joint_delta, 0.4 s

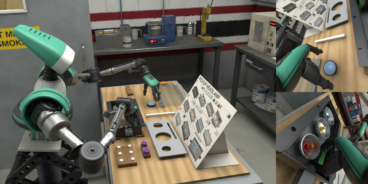R joints 68 51 -60 124 76 -62 -32, 448 -46 47, 35 1 -93, -1 100 0, 38, tips 15 19 124, 23 73 125, 6 72 125, -10 43 56, -22 41 51. L joints 73 48 -47 82 90 -78 -35, 597 227 76, 1 0 -100, -51 86 -1, 96, tips 15 11 123, 23 -101 126, 6 -104 125, -10 -40 66, -21 -39 59. Torso joints 209. Base. Camera 293 -1270 773, 14 91 -40, 99 -16 -3

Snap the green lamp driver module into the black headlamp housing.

R501499500499501498500501t500499500i500502500m500501500r500499500l501500501 Lt500500500i500496498m500497500r500500500l500500500 B500500500
